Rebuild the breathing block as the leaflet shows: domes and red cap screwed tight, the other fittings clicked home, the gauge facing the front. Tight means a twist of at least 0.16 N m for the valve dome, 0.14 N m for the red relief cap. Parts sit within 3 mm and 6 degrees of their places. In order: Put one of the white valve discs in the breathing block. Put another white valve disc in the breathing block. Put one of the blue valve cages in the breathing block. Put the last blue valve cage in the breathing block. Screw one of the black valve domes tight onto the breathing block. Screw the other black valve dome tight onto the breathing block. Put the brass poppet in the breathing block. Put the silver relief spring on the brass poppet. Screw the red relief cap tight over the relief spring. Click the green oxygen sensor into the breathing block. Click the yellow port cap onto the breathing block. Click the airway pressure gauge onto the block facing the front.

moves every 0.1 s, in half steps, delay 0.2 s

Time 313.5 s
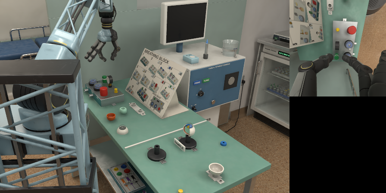C526 R448633657499600499414499450027t500474675i530625656m500524678r470624657e457519551

hold
hold
hold
hold
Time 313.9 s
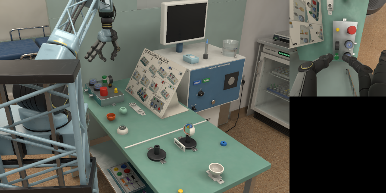C526 R448633657499600499414499450027t500474675i530625657m500524678r470625657e457519551

hold
hold
hold
hold
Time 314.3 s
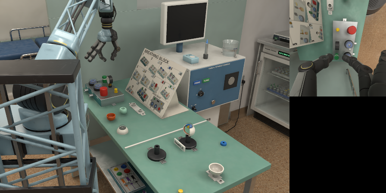C526 R448633657499600499414499450027t500474675i530625657m500524678r470625657e457519551

done
